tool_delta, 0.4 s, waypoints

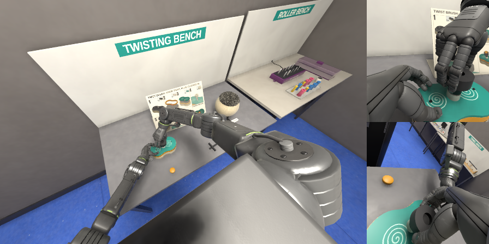R -133 684 371, 0 100 0, -55 0 -84, 51, tips 13 6 105, 20 71 106, 5 69 106, -8 34 55, -17 33 50. L -178 723 345, 55 70 45, 54 10 -84, 41, tips 14 -13 104, 20 -67 105, 5 -66 105, -8 -34 56, -17 -33 50. Base. Head -31 52. Camera 790, 0 79 62, 100 0 0

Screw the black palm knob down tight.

R498500502500500540497t500499500i500493500m500498499r500500499l500500500 L492501506500499500505t489504499i500500500m498497501r499500500l500500500 B500500500 E500500
